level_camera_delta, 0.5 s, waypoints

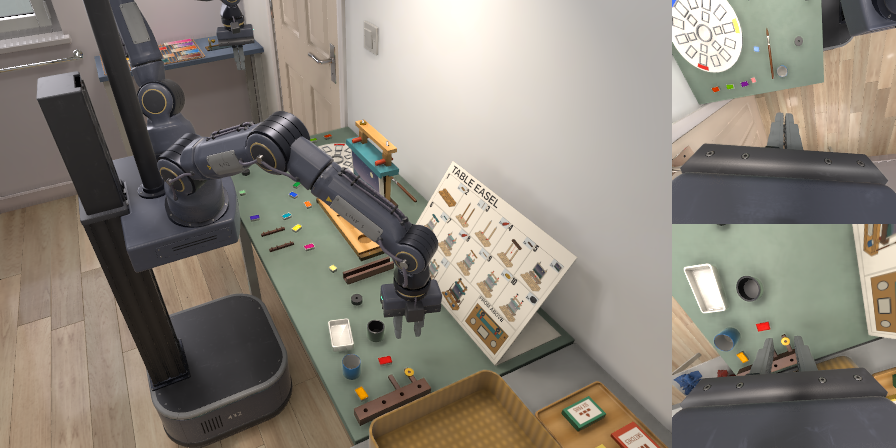R 119 811 673, 0 100 1, 99 0 10, 29. L -331 583 1595, 1 100 0, -99 1 -16, 2. Base. Camera 911, -2 62 79, 100 4 0

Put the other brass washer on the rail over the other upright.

R505520463499502500500 L500500500500500500504 B500500500
